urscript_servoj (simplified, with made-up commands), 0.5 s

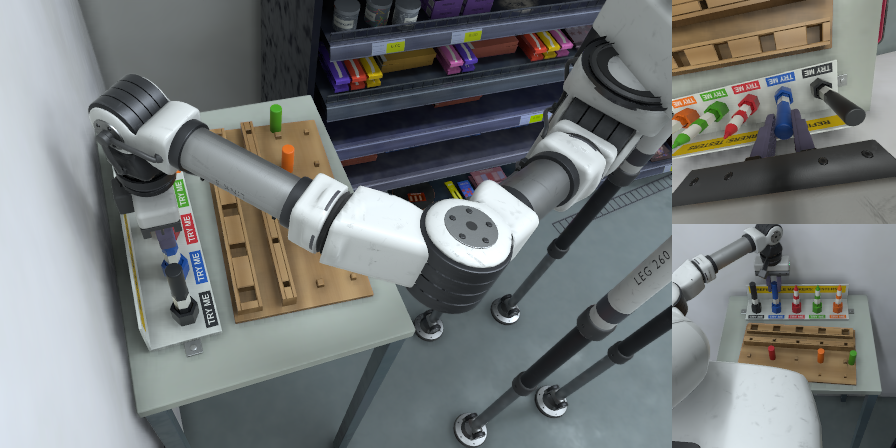R joints -35 100 90 79 80 92 132, 829 -55 125, 0 0 -100, -5 100 0, 21. Torso joints 636. Base. Camera 787 392 776, -25 -52 -82, -95 28 11
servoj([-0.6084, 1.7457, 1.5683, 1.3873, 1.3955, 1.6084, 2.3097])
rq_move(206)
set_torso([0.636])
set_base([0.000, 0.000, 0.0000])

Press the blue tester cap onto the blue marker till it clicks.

servoj([-0.6095, 1.7441, 1.5700, 1.3909, 1.3958, 1.6070, 2.3079])
rq_move(170)
